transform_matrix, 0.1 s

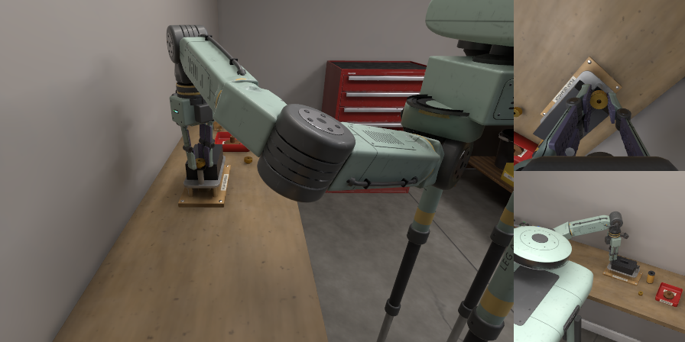R 704 -88 116, 0 0 -100, 74 68 0, 23. Base. Camera 570 534 406, 0 -89 -46, -100 0 1
matrix: -0.676 0.737 -0.001 0.704 0.737 0.676 0.002 -0.088 0.002 0.001 -1.000 0.116; gripper: 0.023
base: 0.000 0.000 0.000

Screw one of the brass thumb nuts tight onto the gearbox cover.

matrix: -0.675 0.738 -0.001 0.703 0.738 0.675 0.002 -0.088 0.003 0.001 -1.000 0.117; gripper: 0.039
